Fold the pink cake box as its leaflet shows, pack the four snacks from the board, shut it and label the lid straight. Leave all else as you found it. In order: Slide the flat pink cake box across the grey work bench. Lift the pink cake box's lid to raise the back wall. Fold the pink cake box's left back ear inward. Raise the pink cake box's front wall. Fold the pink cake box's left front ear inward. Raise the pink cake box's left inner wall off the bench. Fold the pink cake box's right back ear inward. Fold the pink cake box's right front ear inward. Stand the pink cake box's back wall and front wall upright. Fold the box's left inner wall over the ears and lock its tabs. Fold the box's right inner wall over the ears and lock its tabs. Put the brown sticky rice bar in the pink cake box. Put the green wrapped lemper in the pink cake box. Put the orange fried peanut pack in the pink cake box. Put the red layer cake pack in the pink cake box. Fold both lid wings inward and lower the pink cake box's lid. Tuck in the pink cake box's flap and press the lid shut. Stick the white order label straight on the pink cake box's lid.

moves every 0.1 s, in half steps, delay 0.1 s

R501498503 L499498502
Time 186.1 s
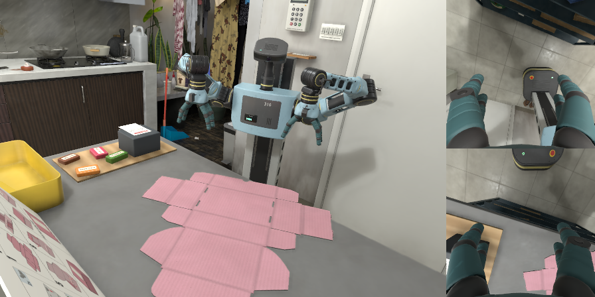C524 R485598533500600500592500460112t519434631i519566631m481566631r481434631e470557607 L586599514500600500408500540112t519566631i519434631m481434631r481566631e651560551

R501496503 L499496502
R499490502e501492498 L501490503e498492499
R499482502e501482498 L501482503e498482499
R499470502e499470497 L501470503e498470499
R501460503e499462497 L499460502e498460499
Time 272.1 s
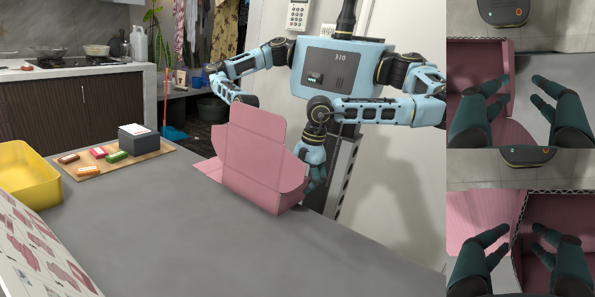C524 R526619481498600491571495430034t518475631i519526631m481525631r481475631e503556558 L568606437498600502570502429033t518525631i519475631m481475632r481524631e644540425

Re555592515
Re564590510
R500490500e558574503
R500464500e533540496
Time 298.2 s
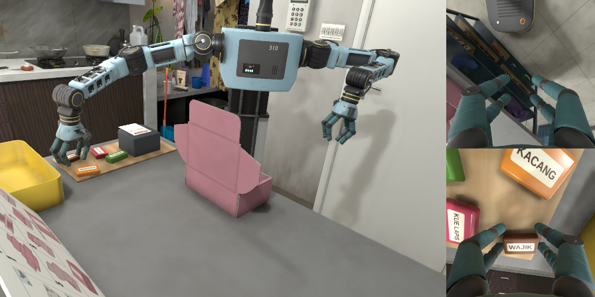C524 R383622486490599505452500412045t518469631i519530631m481537632r481463632e422546548 L613594505480598490598520504034t518525631i519475631m481475631r481524631e673531568

Ri500501500m500488499r500512499
R502484501m500487499r500513499
R502460501m500486498r500514498
R499424502m500485498r500515498
R497394501m500484498r500516498
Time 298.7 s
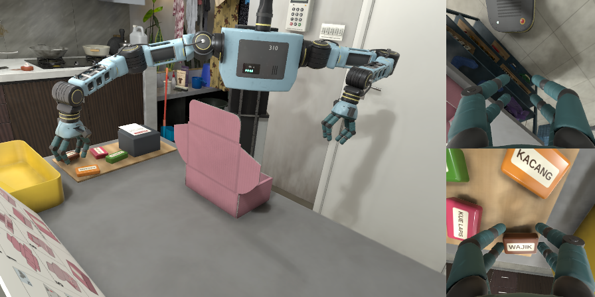C524 R383619485490599505452500412046t518469631i519531631m481536632r481464632e422545549 L613594505480598490598520504034t518525631i519475631m481475631r481524631e673531568

R509380504498498499500m500483497r500517497
R532386508499492497500m500482497r500518497
R569414512500484496500m500481497r500519497
R611454519499474493500m500480497r500520496
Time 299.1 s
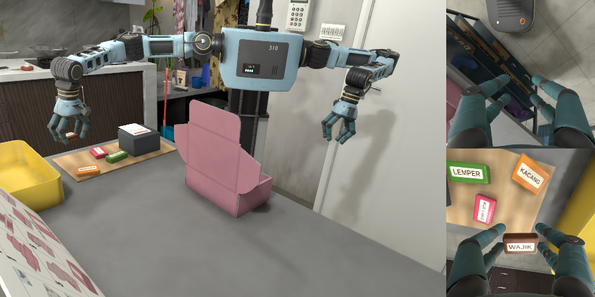C524 R386600486490599504455499411046t518469631i519531631m481536632r481464632e419534553 L613594505480598490598520504034t518525631i519475631m481475631r481524631e673531568

R641484524498468490500m500480496r500521496
R656500529499464488500m500479496
R658502530499464488500m500478495r500522495
R656502529499462488500m500477495r500523495
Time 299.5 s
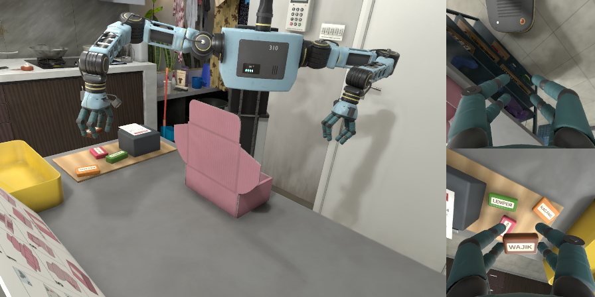C524 R409596489493600502472500404046t518469631i519531631m481536632r481464632e419518560 L613594505480598490598520504034t518525631i519475631m481475631r481524631e673531568

R655502526499462488500m500476495r500524495e502486514
R654502525500462491500m500475494r500525494
R654500525499464493500r500526494
R654500525500464496500m500474494r500527493
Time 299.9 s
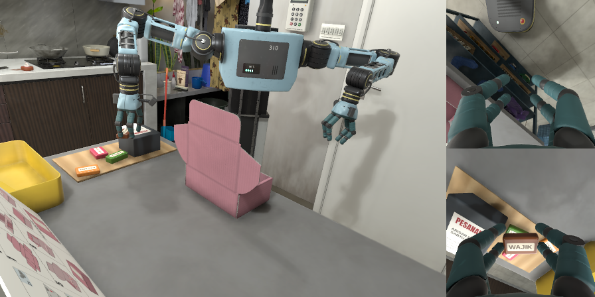C524 R435597493498600500494500400046t518469631i519531631m481536632r481464632e420513563 L613594505480598490598520504034t518525631i519475631m481475631r481524631e673531568

R656500525500462496500m500473493
R655500526502462496500m500472493r500528493
R655500513501462498500m500471492r500529492
R650502491498460499500m500470492r500530492
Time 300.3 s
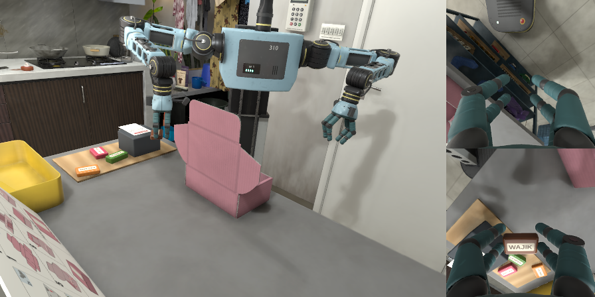C524 R462597498499600500516501401046t518469631i519531631m481536632r481464632e419521559 L613594505480598490598520504034t518525631i519475631m481475631r481524631e673531568

R640502455497460501500r500530491e559704388
R625500422496462503500m500469491r500531491e591670371
R614498397496462505500m500468491r500532491e600600361
R606498386495462506500m500467490r500532490e601542364
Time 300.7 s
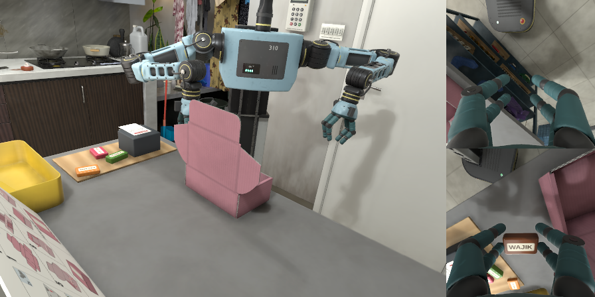C524 R485597489498600499538500408046t518469631i519531631m481536632r481464631e427553542 L613594505480598490598520504034t518525631i519475631m481475631r481524631e673531568

R599498383495462506500r500533490e597500373
R595496381495464506500m500466489r500534489e600486386
R593498382495466506500m500465489r500535489e607482400
R589500385493468506500
